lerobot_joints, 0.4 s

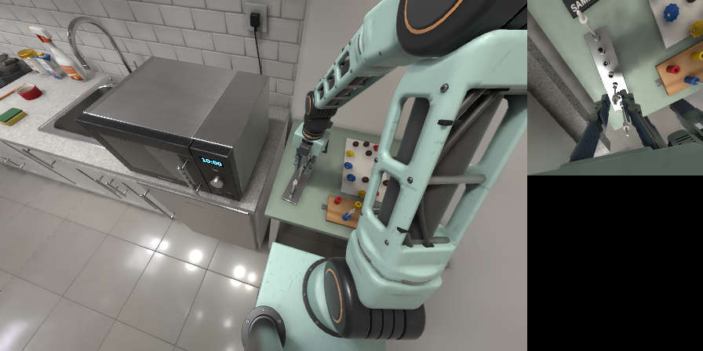R joints -16 25 3 121 -3 35 37, 416 131 137, 0 -1 -100, -26 -97 1, 26. Torso joints 450. Camera -14 155 722, 51 15 -85, 29 -96 0
{"j1.pos": -16.0, "j2.pos": 25.0, "j3.pos": 3.4, "j4.pos": 120.6, "j5.pos": -3.1, "j6.pos": 34.8, "j7.pos": 36.6, "grip.pos": 19, "t1.pos": 450.0}

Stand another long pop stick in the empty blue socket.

{"j1.pos": -16.0, "j2.pos": 25.2, "j3.pos": 3.4, "j4.pos": 120.7, "j5.pos": -3.1, "j6.pos": 34.3, "j7.pos": 36.6, "grip.pos": 6, "t1.pos": 450.0}
